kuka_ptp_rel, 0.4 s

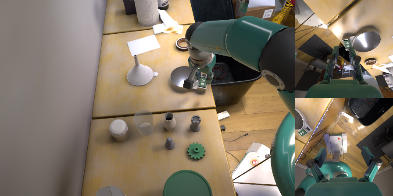R joints -10 28 79 -20 78 16, 524 -197 224, 0 0 -100, 0 -100 0, 96. L joints -11 33 99 -9 49 115, 506 96 106, 2 -23 -97, 99 14 -2, 30. Torso joints 538. Camera 244 546 735, 47 -34 -82, -72 -68 -13

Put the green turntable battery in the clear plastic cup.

L: PTP_REL {A1 0.37, A2 4.41, A3 0.04, A4 0.23, A5 -6.45, A6 13.23}
